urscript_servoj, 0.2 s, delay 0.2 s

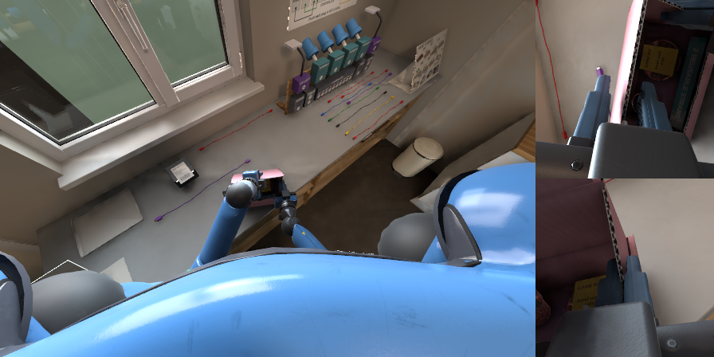R joints -28 -24 102 -80 -29 89, 462 -136 126, 96 -4 -26, -5 -100 -3, 6. L joints -39 -5 129 -8 -81 -60, 439 -35 246, 60 -31 -73, -77 1 -64, 28. Torso joints 747. Base. Camera 94 -11 875, 48 -8 -88, -16 -99 0
servoj([-0.4840, -0.4207, 1.7861, -1.3981, -0.5125, 1.5562]) # right
rq_move(238) # right
servoj([-0.6753, -0.0945, 2.2457, -0.1339, -1.4163, -1.0472]) # left
rq_move(179) # left
set_torso([0.747])
set_base([0.000, 0.000, 0.0000])

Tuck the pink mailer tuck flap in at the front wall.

servoj([-0.4807, -0.4184, 1.7842, -1.3970, -0.5094, 1.5544]) # right
rq_move(184) # right
servoj([-0.6749, -0.0932, 2.2469, -0.1336, -1.4192, -1.0480]) # left
rq_move(255) # left
set_base([0.000, 0.000, 0.0002])
